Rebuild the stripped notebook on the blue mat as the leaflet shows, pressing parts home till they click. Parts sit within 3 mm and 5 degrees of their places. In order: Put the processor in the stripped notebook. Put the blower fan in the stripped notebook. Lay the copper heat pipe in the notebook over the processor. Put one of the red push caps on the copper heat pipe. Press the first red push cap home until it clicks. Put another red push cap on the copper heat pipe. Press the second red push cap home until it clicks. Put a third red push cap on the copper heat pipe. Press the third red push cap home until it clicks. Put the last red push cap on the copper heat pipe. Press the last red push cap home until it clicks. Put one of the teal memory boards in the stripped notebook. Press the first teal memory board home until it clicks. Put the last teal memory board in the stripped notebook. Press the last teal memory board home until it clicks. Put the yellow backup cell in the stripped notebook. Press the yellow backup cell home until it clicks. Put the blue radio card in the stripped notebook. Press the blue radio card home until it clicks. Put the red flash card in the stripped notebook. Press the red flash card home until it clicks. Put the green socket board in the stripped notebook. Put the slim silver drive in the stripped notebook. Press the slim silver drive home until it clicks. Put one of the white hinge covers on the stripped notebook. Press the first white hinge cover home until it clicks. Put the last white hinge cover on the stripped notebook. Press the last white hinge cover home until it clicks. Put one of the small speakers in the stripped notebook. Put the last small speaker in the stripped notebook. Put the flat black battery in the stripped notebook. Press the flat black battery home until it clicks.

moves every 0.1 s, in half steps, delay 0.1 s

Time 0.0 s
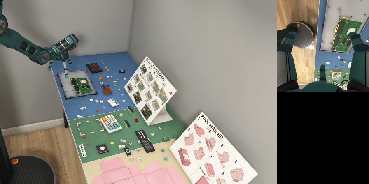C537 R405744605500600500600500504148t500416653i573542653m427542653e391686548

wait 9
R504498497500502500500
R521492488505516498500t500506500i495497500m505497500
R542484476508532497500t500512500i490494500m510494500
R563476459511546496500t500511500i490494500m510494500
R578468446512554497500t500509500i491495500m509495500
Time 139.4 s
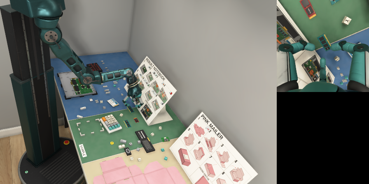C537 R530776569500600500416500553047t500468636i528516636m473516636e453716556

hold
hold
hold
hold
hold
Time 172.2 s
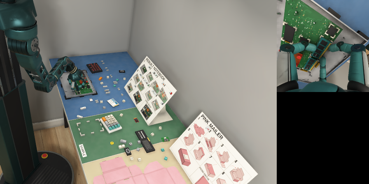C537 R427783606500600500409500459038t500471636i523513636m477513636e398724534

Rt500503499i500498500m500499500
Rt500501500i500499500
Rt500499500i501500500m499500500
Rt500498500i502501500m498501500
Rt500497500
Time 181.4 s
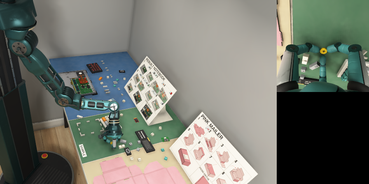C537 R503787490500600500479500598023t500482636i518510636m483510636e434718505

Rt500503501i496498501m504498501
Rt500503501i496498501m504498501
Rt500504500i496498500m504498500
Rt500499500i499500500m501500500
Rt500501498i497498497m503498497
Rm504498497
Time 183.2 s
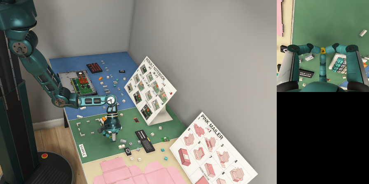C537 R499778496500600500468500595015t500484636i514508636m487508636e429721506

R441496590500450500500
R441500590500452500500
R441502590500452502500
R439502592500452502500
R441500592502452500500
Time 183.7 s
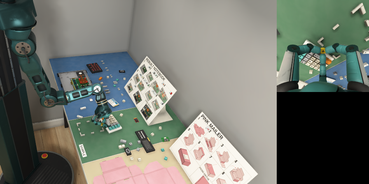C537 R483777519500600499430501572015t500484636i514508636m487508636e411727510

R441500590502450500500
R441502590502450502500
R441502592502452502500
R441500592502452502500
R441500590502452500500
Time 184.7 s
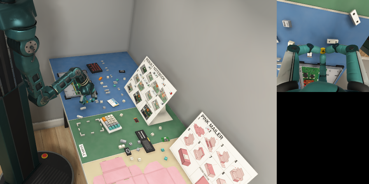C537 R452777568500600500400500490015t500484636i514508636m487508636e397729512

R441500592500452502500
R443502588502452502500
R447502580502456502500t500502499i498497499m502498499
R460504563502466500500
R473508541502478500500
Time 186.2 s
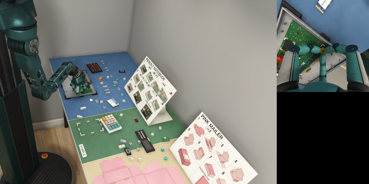C537 R434781594500600500417500444015t500484636i514508636m487508636e398727522

Ri499498499m501498499
R498502498i499498499m501498499
Ri499498499m501498499
R500504498i499498499m501498499
R500504500i499498499m501498499
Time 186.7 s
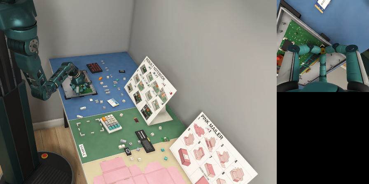C537 R434782594500600500417500444015t500484636i514508636m487508636e398727522

R500504498i499498499m501498499
R500502500i498498499m501498499
Ri498497499m501498499
Ri498497498m501498499
Ri498497498m501498499
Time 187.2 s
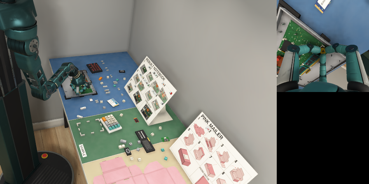C537 R434782594500600500417500444015t500484636i514508637m487508636e398727522

Ri498497498m501498499
Ri499498499m501498499
Rt500501500i500499500m500499500
Rt500499500i501500500m499500500
Rt500498500i501501500m499501500
Rt500497500i502501500m498501500
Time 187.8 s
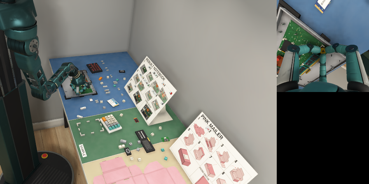C537 R434782594500600500417500444015t500484636i514508636m487508636e398727522

Rt500497500i503502500m497502500
Rm497502500
hold
hold
R500498500
R500494500
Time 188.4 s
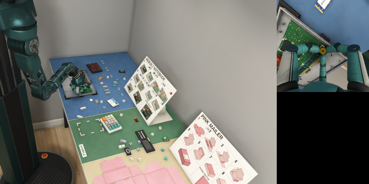C537 R434782594500600500417500444022t500481636i517510636m483510636e398727522

R500490500
R500488500
hold
hold
hold
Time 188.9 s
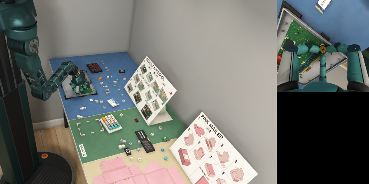C537 R434780594500600500417500444023t500481636i517510636m483510636e398727522

Rt500506500i496498500m504498500
R500502500
R500504502i496498500m504498500
Rt500504500i496498500m504498500
R500502502t500504500i496498500m504498500
R500504500t500504500i496498500m504498500
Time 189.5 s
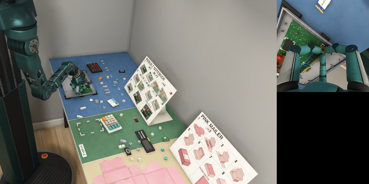C537 R434781594500600500417500444012t500487636i513507636m487507636e398727522

R500504500t500504500i496497500m504498500
R500504500t500504500i496497500m504498500
R500504500t500504500i496497500m504497500
Rt500504500i496497500m505497500
R500504500t500505497i493496495m507496495
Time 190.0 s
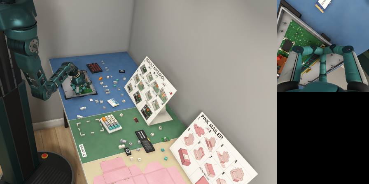C537 R434782595500600500417500444000t500492637i508504637m492505637e398727522

R500508498t500514489i482489483m518490483
R500514498t500522479i473485469m526485469
R500520498t500522479i473485468m527484468
R500524498
R500530498498500500500i474485470
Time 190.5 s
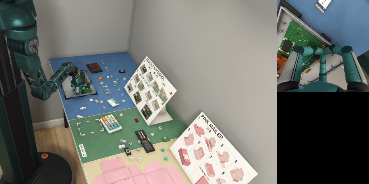C537 R434783595500600501417500444000t500494636i506503636m494503636e398727522

R500534498t500521481m526485470
R500536498
hold
hold
R500518498t500518484i476486475m523487475
R500498494t500503494i491495489m509495489
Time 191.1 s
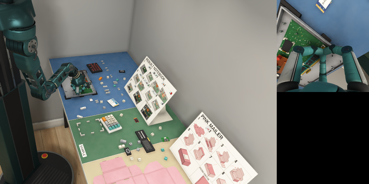C537 R434783595501600502418502443000t500494635i506504635m494503635e398727523

R505474474496498502500t500486500i510506499m490506499
R510456452500496500500t500479503i517510501m483510501
R508462434502494500500
R509480426500494500500t500490502
R510494440498494500500t500497499
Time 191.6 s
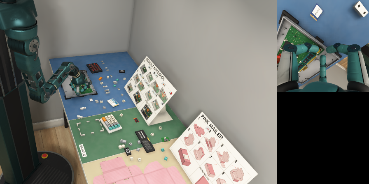C537 R436776586500600501419500441029t500476637i519511635m481511636e396729515

R509500460
R507500482500498500500
R502500494
hold
hold
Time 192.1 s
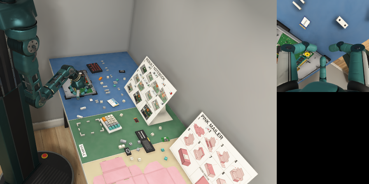C537 R438775577500600500421500439037t500473636i523513636m477513636e394729508

B504500503
B514500513
B529501526
B543502539
R508502497 B554502547
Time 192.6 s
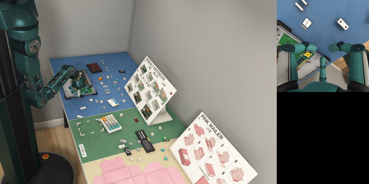C537 R439775578501600500423500436037t500473636i523513636m477513636e399729507

R506502499 B559503550
B558503551
R498500502500498500500 B552502547
R495500503 B543502537
B530501527
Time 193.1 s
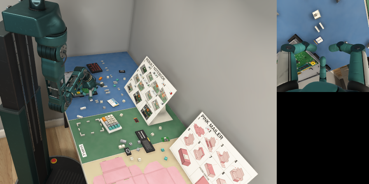C537 R456775580500600500436500423037t500473636i523513636m477513636e427729504

B514500512
R496498499
R494498498
hold
hold
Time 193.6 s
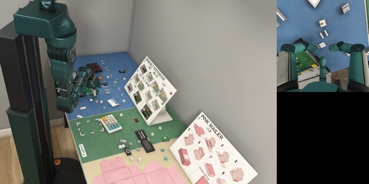C537 R459775581500600500440500420037t500473636i523513636m477513636e435729503

hold
hold
hold
hold
hold
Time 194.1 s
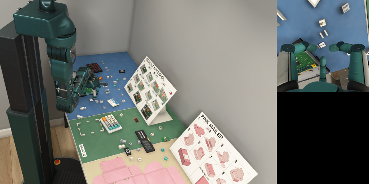C537 R460775581500600500440500420037t500473636i523513636m477513636e435729503

hold
R499506502
R497510503500502500500
R496510501
R498510499
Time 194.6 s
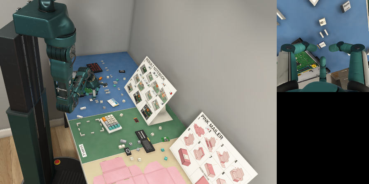C537 R459776582500600500440500420037t500473636i523513636m477513636e435729503

R498510499
R500508500
R500506500
R500504500
R500502500
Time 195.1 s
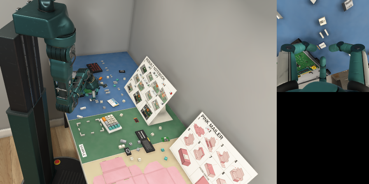C537 R459779582500600500439500420037t500473636i523513636m477513636e435729503

hold
hold
R500518500500496500500
R500536500498494499500
R500540500
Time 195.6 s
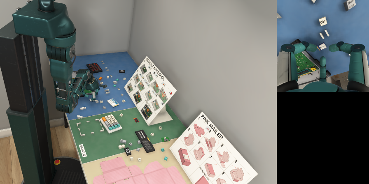C537 R459782582500600500441500419037t500473636i523513636m477513636e435729503

R499530502
R499518502
R500508500
hold
hold
Rt500506500i496497500m504497500
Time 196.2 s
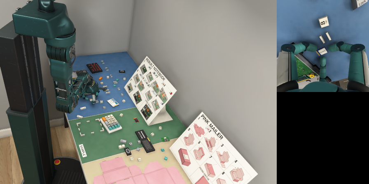C537 R459787582500600500442500419036t500473636i523513636m477513636e435729503

Rt500511500i491495500m509495500
Rt500501499i498499499m502499499
Rt500501499i497498498m503498498
hold
R500502500t500502500
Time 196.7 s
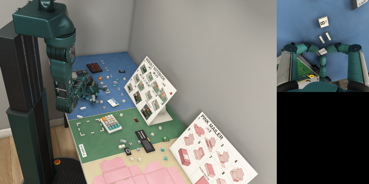C537 R459787582500600500442500419025t500479635i517510635m482511635e435730503

hold
hold
R500494500
R500486500
R500480500
R498478501
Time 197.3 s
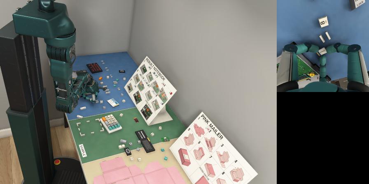C537 R459785582500600499442500419024t500479636i517510634m482511635e435730503

R493470510
R487462523
R473468548
R458482569499502502500
R450492581
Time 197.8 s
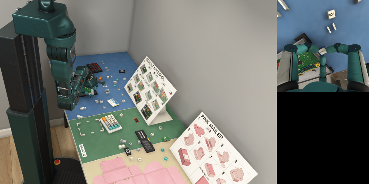C537 R454778589500600500441500419024t500479636i517510634m482511635e435729508

R448496582500502500500
R451500579
R455502572502502501500
R467506553t500503499m503499500
R479510535
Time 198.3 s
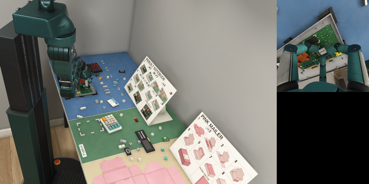C537 R441777609500600500440500420024t500479636i517510634m482511635e433724528

R491514516
R496514505i499499500m504498498
R500512500
R501510498
hold
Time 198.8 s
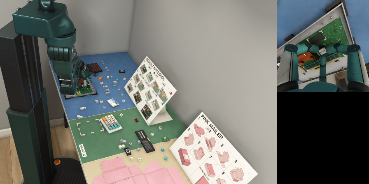C537 R440781612500600500440500420023t500480636i516509634m482511636e432723532

R500504500
hold
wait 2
R498500499
R498502501500498500500
R499504502
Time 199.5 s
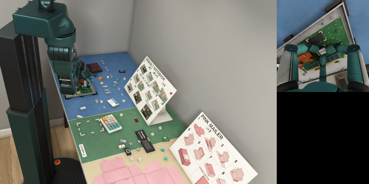C537 R439782612500600500440500420023t500480636i515509634m482511636e432723532

R499504502
R500504500
hold
hold
hold
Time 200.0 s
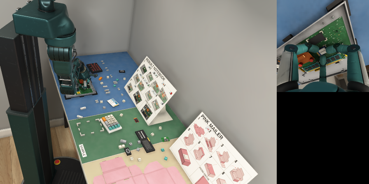C537 R439782613500600500441500420023t500479636i515509634m482511636e432723533

hold
hold
hold
Rt500501499m502499499
Rt500499500m501500500
Ri501501500m499501500
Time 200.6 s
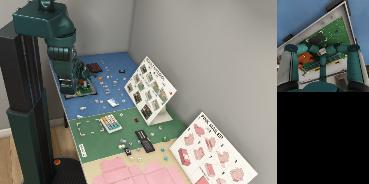C537 R439782613500600500441500420023t500479636i515509634m482511636e432723533

Rt500498500i502501500m498501500
Rt500497500i504502501m497502500
Rt500497500
hold
hold
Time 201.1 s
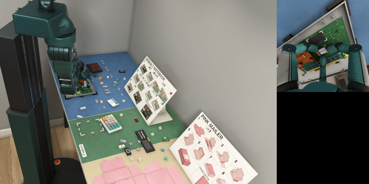C537 R439782613500600500441500420031t500476636i519511635m479512636e432723533

Ri502501501
R500496500
R500492500
R500488500
R501490498
hold
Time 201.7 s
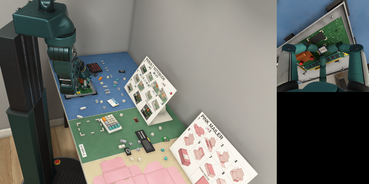C537 R439781613500600500441500420032t500475636i521512636m479512637e432723533

R500498500
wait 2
R500502500t500506500i496498501m504497500
R499502502
R499502502i496498500m504497500
R499502502t500503500i495497500m504497500
